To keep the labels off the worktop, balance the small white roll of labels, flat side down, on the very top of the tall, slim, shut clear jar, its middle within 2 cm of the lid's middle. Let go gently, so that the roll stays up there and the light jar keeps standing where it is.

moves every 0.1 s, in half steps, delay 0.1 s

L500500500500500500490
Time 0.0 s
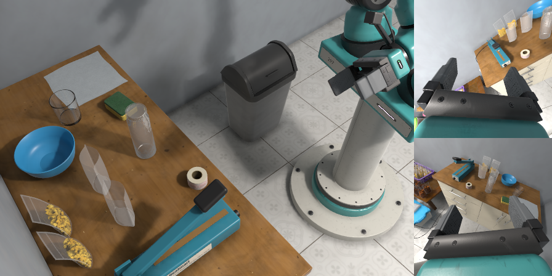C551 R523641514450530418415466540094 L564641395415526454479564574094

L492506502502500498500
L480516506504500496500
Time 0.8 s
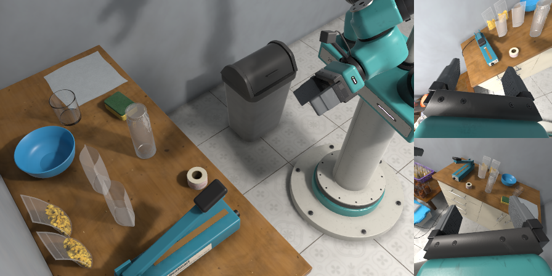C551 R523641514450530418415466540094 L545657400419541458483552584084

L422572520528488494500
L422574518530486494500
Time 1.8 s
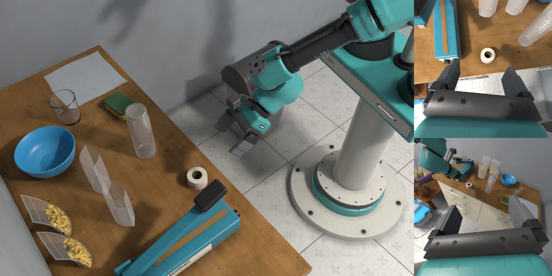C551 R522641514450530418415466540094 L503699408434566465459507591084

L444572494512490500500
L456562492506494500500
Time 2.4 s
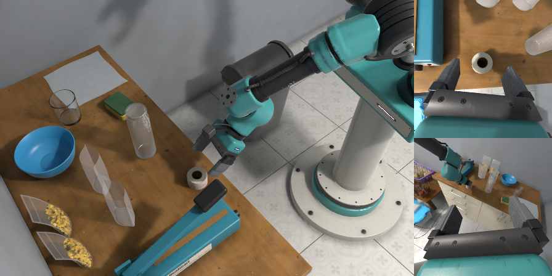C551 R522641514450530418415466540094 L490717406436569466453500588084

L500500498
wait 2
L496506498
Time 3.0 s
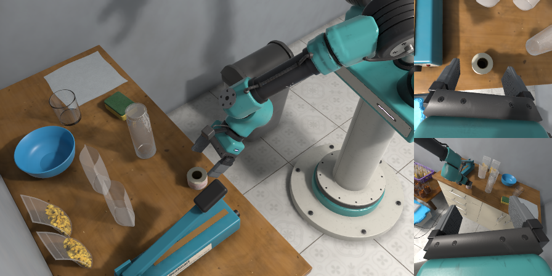C551 R523641514450530418415466540094 L490717406436569466453500588084

L470546488
L470546486
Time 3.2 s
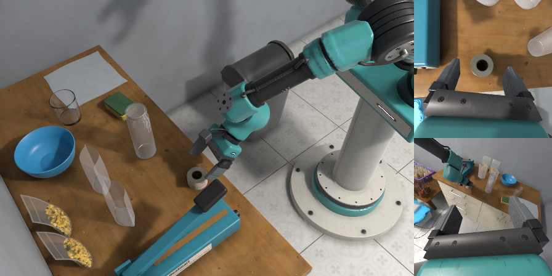C551 R523641514450530418415466540094 L488721405436569466453500588084

L472542488
L480532492
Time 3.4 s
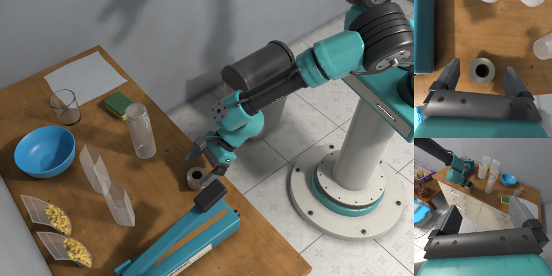C551 R523641514450530418415466540094 L484726403436569466453500588084

L488522494
L494508496
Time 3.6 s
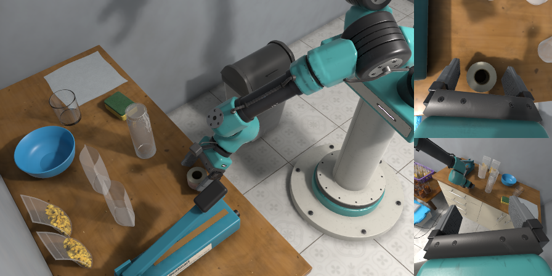C551 R522641514450530418415466540094 L482730402436569466453500588084

L498504498
hold
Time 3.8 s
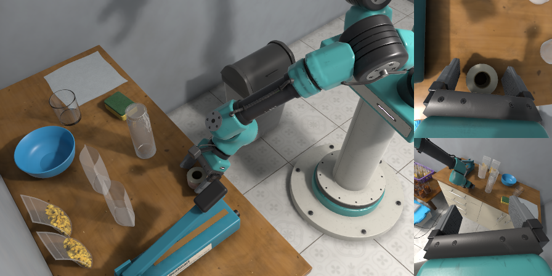C551 R523641514450530418415466540094 L481731402436569466453500588084

L500500500
L500500500500500500466
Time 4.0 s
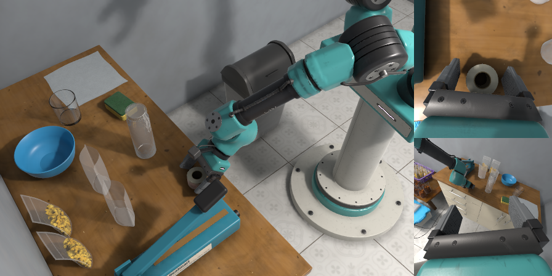C551 R523641514450530418415466540094 L481731402436569466453500588084

hold
L500500500
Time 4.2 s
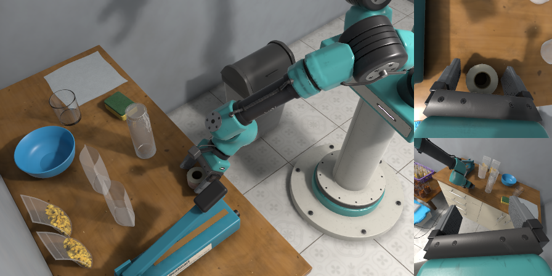C551 R523641514450530418415466540094 L481731402436569466453500588077

hold
hold
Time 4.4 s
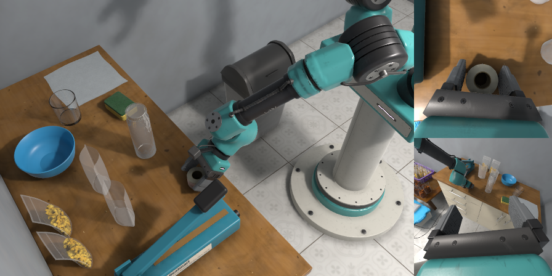C551 R523641514450530418415466540094 L481731402436569466453500588059

hold
hold
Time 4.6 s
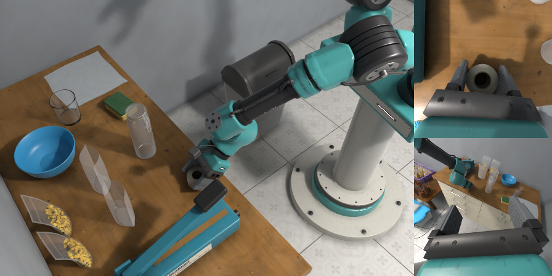C551 R523641514450530418415466540094 L481731402436569466453500588055

L500500500500500500493
L500500500500500500504
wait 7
L500486500
L500468500
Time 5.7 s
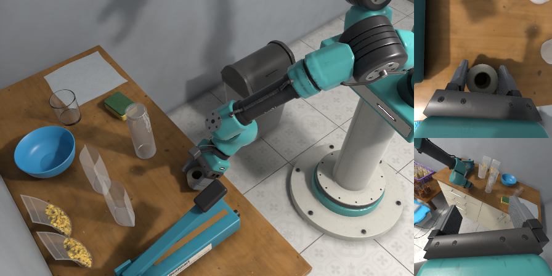C551 R523641514450530418415466540094 L481731402436569466453500588055

L498446502
L498428504
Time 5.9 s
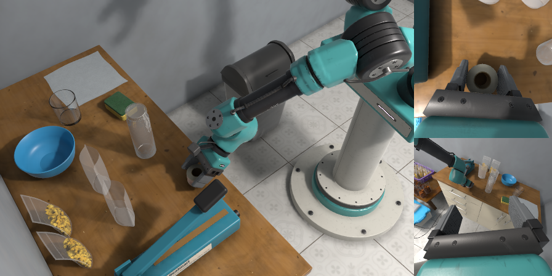C551 R522641514450530418415466540094 L481727402436569466453500588055

L496408506500504500500
L492396510500506500500
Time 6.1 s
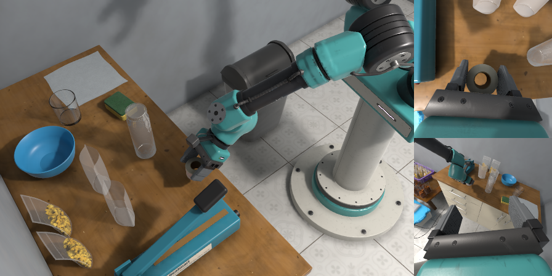C551 R522641514450530418415466540094 L481718402436569466453500588055

L486394516500508500500
L480396524500508500500
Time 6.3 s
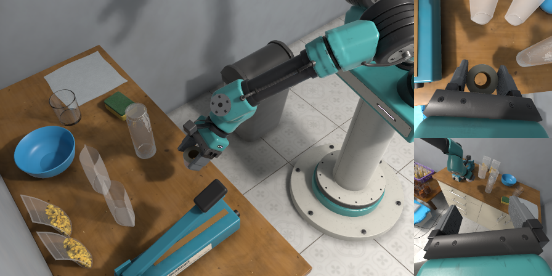C551 R523641514450530418415466540094 L479703404435569468456500590055

L474402532500510500500
L466406542500510500500
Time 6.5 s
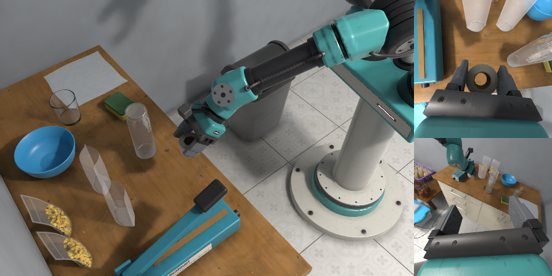C551 R522641514450530418415466540094 L477695407435569470458500591055

L454422556500510500500
L444438568500508500500
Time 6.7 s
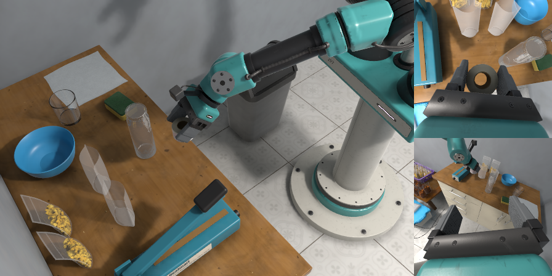C551 R523641514450530418415466540094 L473685412434570472462500592055

L438464572500508500500
L436478578500508502500
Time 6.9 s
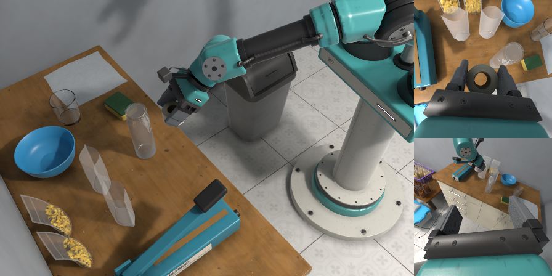C551 R523641514450530418415466540094 L466679419433570475465500594055

L444492568
L456500554500502502500
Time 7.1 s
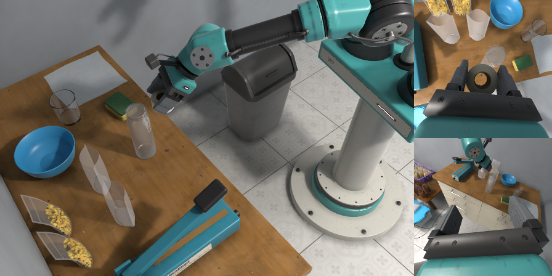C551 R523641514450530418415466540094 L460678428432570476467500595055

L468504538500502500500
L482504524
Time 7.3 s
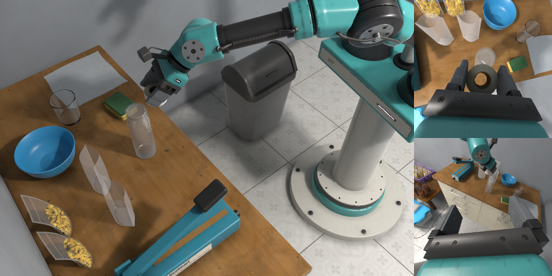C551 R523641514450530418415466540094 L455678433432570477468500595055

L492502512
hold
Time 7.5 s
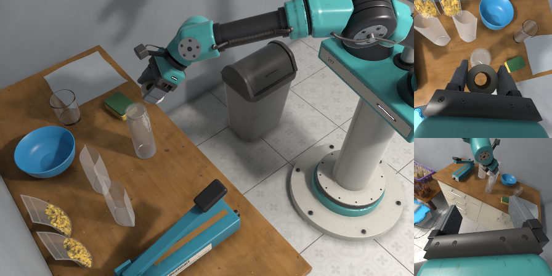C551 R523641514450530418415466540094 L454679435432570477468500595055

hold
hold
L486500494
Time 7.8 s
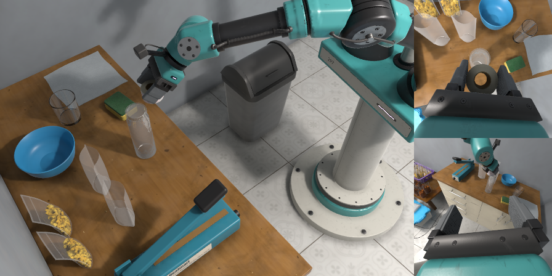C551 R523641514450530418415466540094 L453678435432570477468500595055

L470500488
L456506484
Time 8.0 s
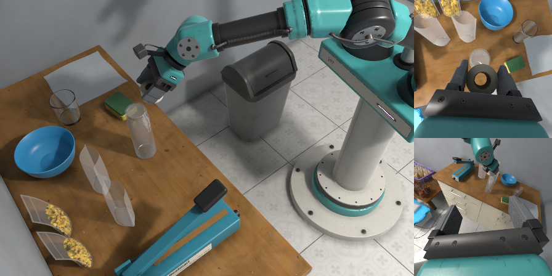C551 R523641514450530418415466540094 L452678435432570477468500595055

L450510482
L456520486
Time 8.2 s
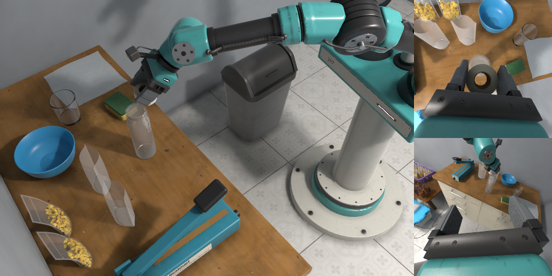C551 R523641514450530418415466540094 L448679433432570477468500595055

L472526490
L486526494
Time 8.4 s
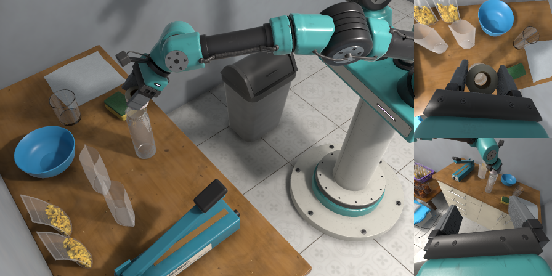C551 R523641514450530418415466540094 L443681431432570477468500595055

L494520498
L500512500
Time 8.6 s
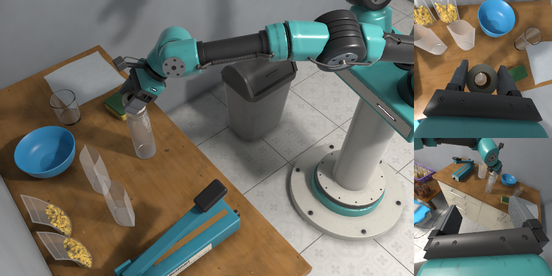C551 R523641514450530418415466540094 L441684431432570477468500595055

L500508500
L500502500
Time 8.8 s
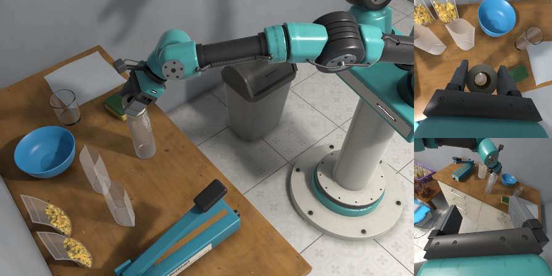C551 R522641514450530418415466540094 L441685431432570477468500595055

L500502500
hold
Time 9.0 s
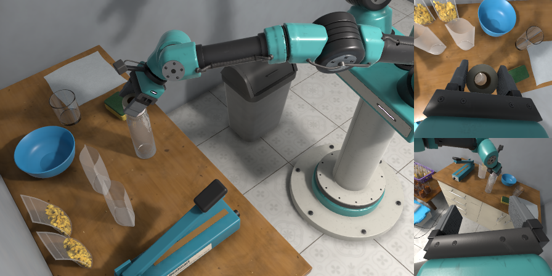C551 R523641514450530418415466540094 L441686431432569477468500595055

hold
L500502500500500500539
hold
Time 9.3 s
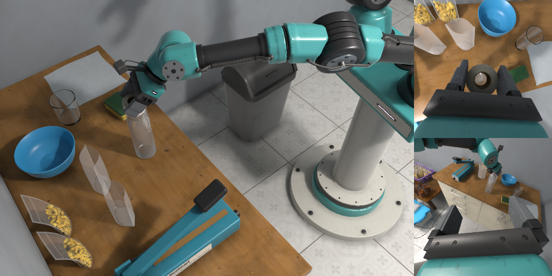C551 R523641514450530418415466540094 L441686431432569477468500595055

hold
hold
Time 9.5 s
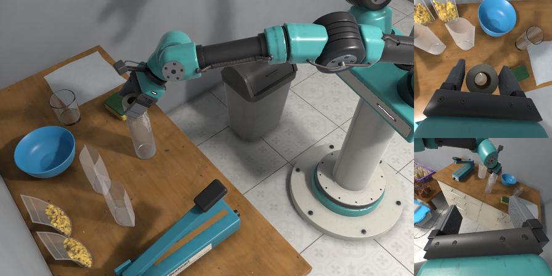C551 R523641514450530418415466540094 L441686431432569477468500595070

hold
hold
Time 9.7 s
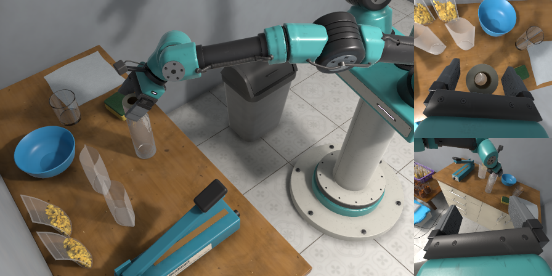C551 R523641514450530418415466540094 L441686431432569477468500595088

hold
hold
L504494502
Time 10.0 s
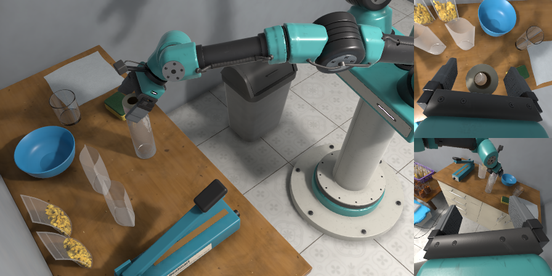C551 R523641514450530418415466540094 L441686431432569477468500595094

L512488504
L524476508
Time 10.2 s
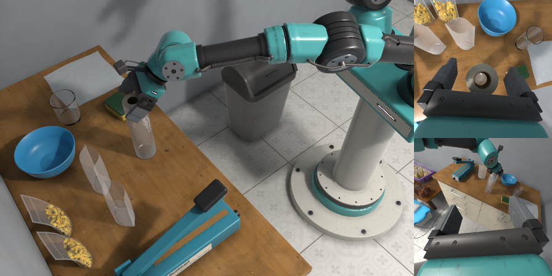C551 R522641514450530418415466540094 L441686431432569477468500595094

L536466512
L548450514
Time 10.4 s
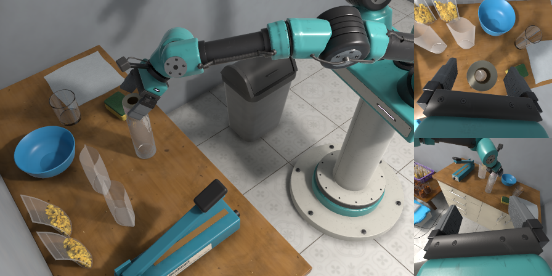C551 R522641514450530418415466540094 L444683432432569477468500595094

L556442518
L558440520
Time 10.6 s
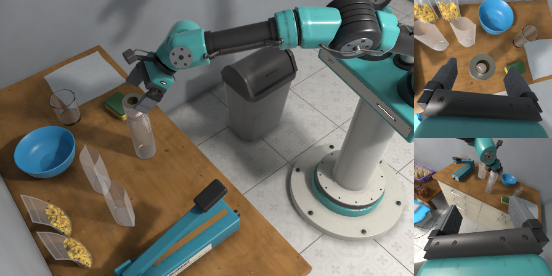C551 R522641514450530418415466540094 L448678433432569477468500595094

L552450518
L540462512
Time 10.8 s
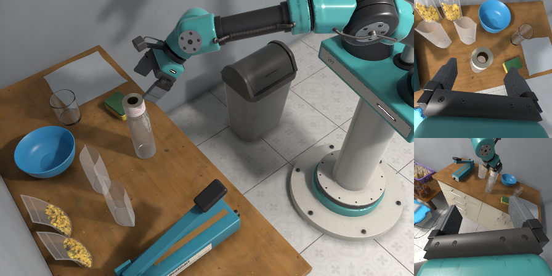C551 R523641514450530418415466540094 L455671435431569477468500595094

L526472508
L514488504
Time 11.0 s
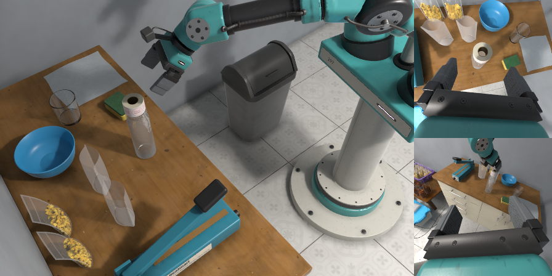C551 R523641514450530418415466540094 L460667437431569477468500595094

L506496502
hold
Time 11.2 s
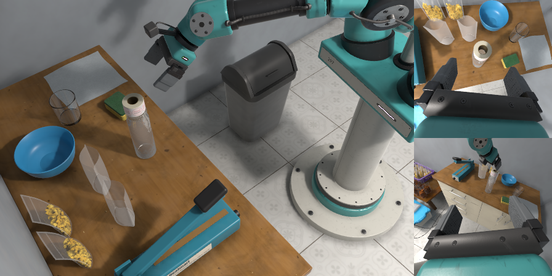C551 R523641514450530418415466540094 L461665437432569477468500595094

hold
hold
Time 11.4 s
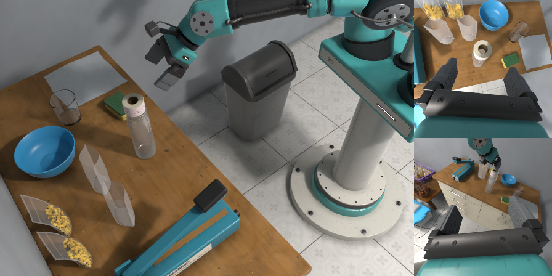C551 R523641514450530418415466540094 L462665437432569477468500595094

hold
hold
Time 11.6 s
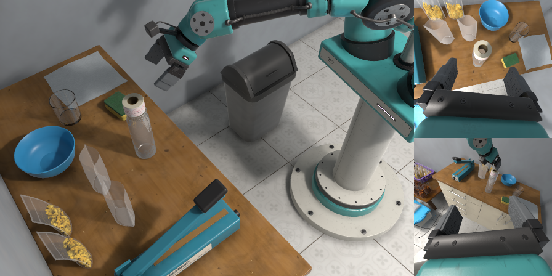C551 R523641514450530418415466540094 L462665437432569477468500595094

hold
hold
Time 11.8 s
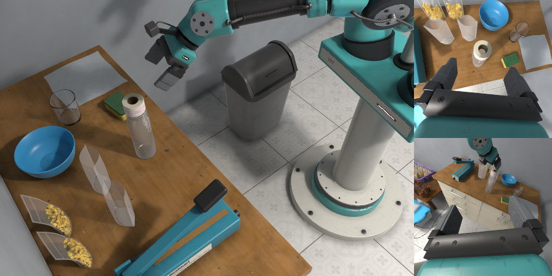C551 R523641514450530418415466540094 L462665437432569477468500595094

hold
hold
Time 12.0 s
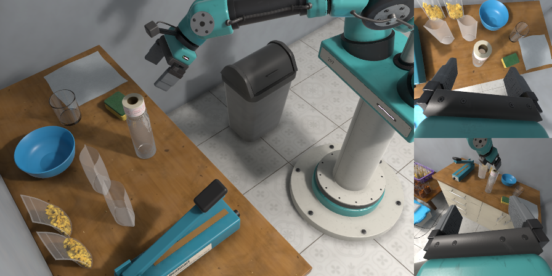C551 R523641514450530418415466540094 L462665437432569477468500595094

done
